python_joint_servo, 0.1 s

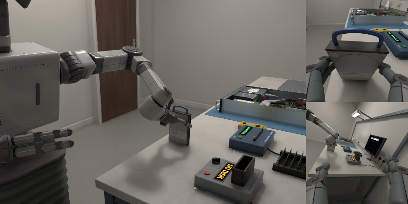R joints 15 28 3 123 -82 64 -159, 483 -114 1102, 36 93 -7, 87 -31 39, 126, tips 0 -75 146, 12 74 147, -12 74 147. L joints -35 93 28 124 -148 108 30, 398 586 905, 6 86 -50, 100 -8 -2, 95, tips 0 55 146, 12 -57 147, -12 -57 147. Torso joints 211. Camera 979 -447 1358, -55 78 -29, 82 57 0
right.servo_j([0.264, 0.491, 0.057, 2.153, -1.431, 1.113, -2.783])
right.gripper.move(0.126)
right.move_thumb(0.000, -0.075, 0.146)
right.move_index(0.012, 0.074, 0.147)
right.move_middle(-0.012, 0.074, 0.147)
left.servo_j([-0.610, 1.632, 0.483, 2.157, -2.580, 1.894, 0.528])
left.gripper.move(0.095)
left.move_thumb(0.000, 0.055, 0.146)
left.move_index(0.012, -0.057, 0.147)
left.move_middle(-0.012, -0.057, 0.147)
torso.move(0.211)

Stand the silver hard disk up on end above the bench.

right.servo_j([0.263, 0.491, 0.058, 2.151, -1.430, 1.114, -2.785])
left.servo_j([-0.613, 1.638, 0.484, 2.159, -2.581, 1.898, 0.537])
left.gripper.move(0.080)
left.move_thumb(0.000, 0.014, 0.141)
left.move_index(0.012, -0.023, 0.145)
left.move_middle(-0.012, -0.023, 0.145)
